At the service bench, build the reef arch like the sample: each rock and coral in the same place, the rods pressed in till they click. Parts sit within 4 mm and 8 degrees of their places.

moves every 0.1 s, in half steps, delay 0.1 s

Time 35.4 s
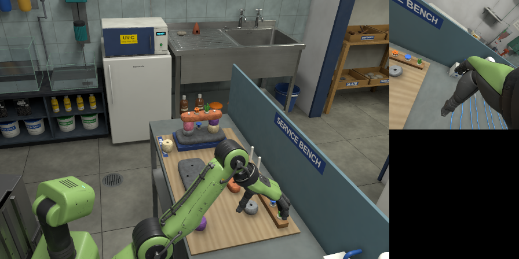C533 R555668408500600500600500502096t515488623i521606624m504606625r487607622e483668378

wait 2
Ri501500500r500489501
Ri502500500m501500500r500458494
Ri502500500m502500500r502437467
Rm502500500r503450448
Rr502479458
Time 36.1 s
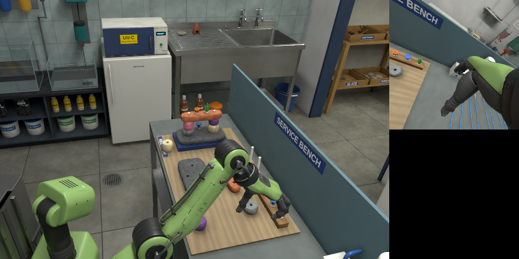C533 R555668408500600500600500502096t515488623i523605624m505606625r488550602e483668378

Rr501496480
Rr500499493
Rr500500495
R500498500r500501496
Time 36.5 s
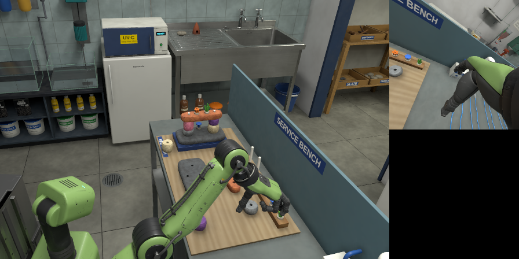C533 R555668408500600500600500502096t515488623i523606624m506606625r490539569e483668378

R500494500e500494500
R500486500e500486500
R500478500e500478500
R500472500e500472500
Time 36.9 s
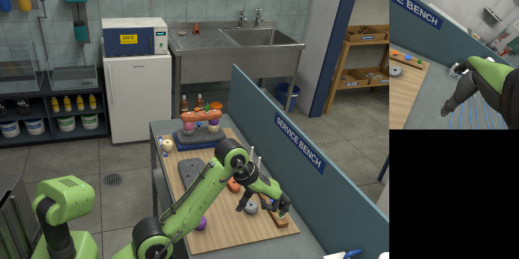C533 R555666408500600500600500502096t515488623i523606624m506606625r490540566e483666378

R500466500e500466500
R500460500e500460500
R502456501e500456500
R502450501e497452500
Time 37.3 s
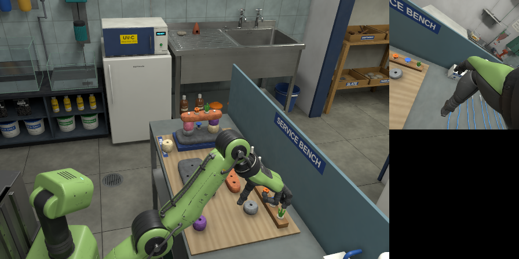C533 R555659407500600500600500502096t515488623i523606624m506606625r490540566e483658378

R502444501e496450499
R500442500e496450499
R500446500e497452500
R502450501e497454500
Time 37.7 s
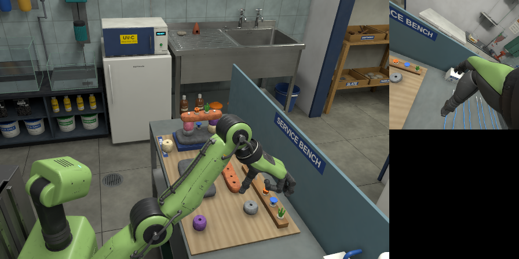C533 R555647407501600500600499502096t515488623i523606624m506606625r490540566e483647378

R503452502e500454500
R503454502e500454500
R502450501e500454500
R502450501e498454499
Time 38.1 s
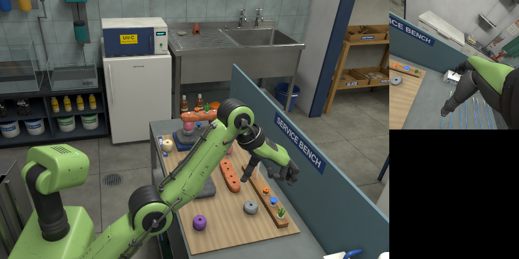C533 R555638407501600500600499502096t515488623i523606624m506606625r490540566e483637378

R502450501e498454499
R502450501e498454499
R502450501e498452499
R502454501e500454500
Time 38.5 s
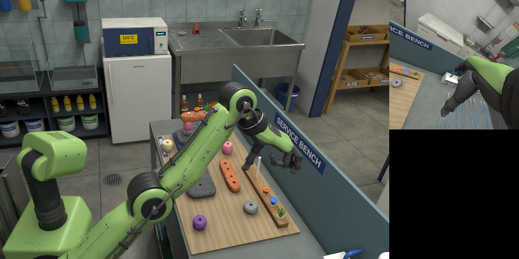C533 R555627407501600500600499502096t515488623i523606624m506606625r490540566e483627378

R503452502e500454500
R503452502e500454500
R502448501e498452499
R502452501e500454500
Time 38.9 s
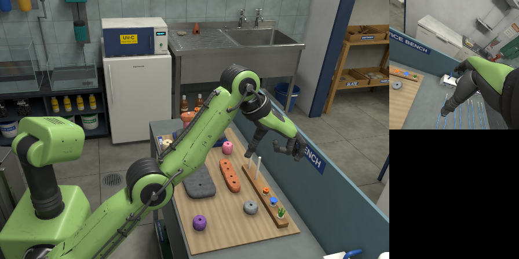C533 R555619408501600500600499502096t515488623i523606624m506606625r490540566e483620378

R502452501e500454500
R502452501e500454500
R502450501e498452499
R502450501e498454499
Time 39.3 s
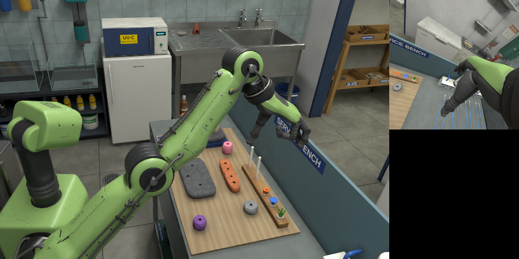C533 R555608408501600500600499502096t515488623i523606624m506606625r490540566e483607378

R502450501e500454500
R502450501e498454499
R502450501e498452499
R502450501e498452499
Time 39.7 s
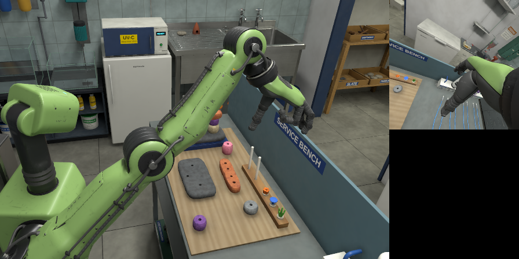C533 R555598408501600500600499502096t515488623i523606624m506606625r490540566e483597378

R502452501e500454500
R502452501e500454500
R502450501e500454500
R502450501e498454499
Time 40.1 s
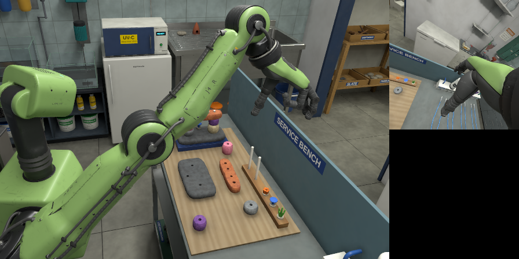C533 R555588408501600500600499502096t515488623i523606624m506606625r490540566e483587378

R502452501e500454500
R502450501e498452499
R502452501e498454499
R502454501e500454500
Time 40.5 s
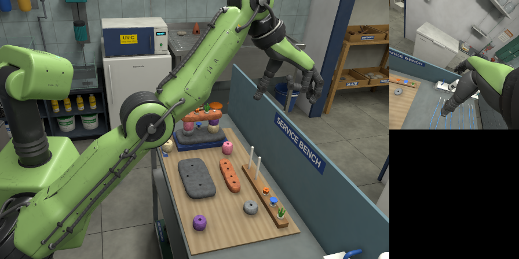C533 R555578408501600500600499502096t515488623i523606624m506606625r490540566e483577378

R502462501e503458500
R502468501e503464500
R502476501e502474501
R500484500e500484500
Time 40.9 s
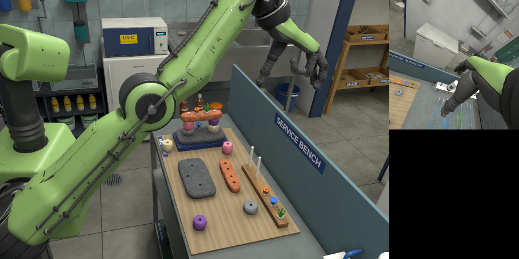C533 R555570408500600500600500502096t515488623i523606624m506606625r490540566e483569378

R498490499
hold
hold
hold
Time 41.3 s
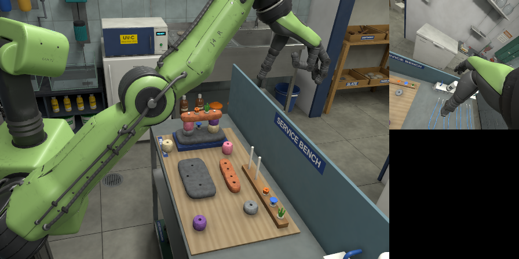C533 R555568408500600500600500502096t515488623i523606624m506606625r490540566e483569378

R500496500
R500486500e500484500
R500470500e500468500
R500454500e498456499
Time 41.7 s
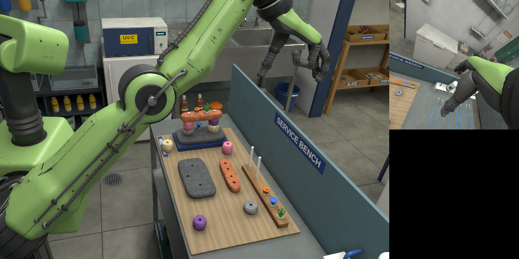C533 R555565408500600500600500502096t515488623i523606624m506606625r490540566e483565378

R500442500e496450499
R502444501e496450499
R502448501e497452500
R502456501e500456500
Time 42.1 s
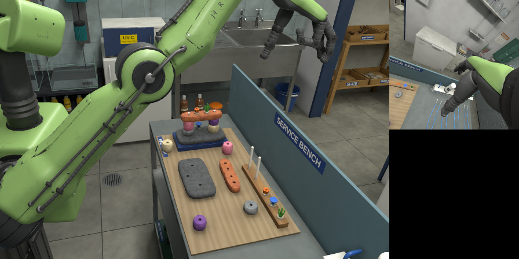C533 R555554407501600500600499502096t515488623i523606624m506606625r490540566e483555378

R502468501e504462501
R502484501
hold
hold
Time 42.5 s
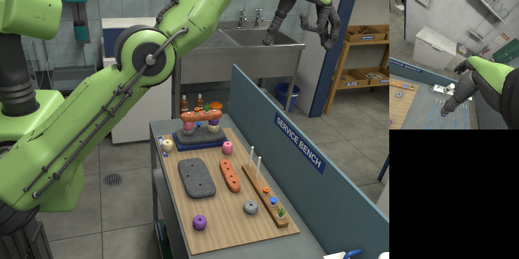C533 R555550408500600500600500502096t515488623i523606624m506606625r490540566e483550378

hold
hold
R518510493504498498500t500508501i500489501m500492500
R539522485508496496500t500512501i500485501m500488500
R562544472511496496500t500512501i501487500m500488500
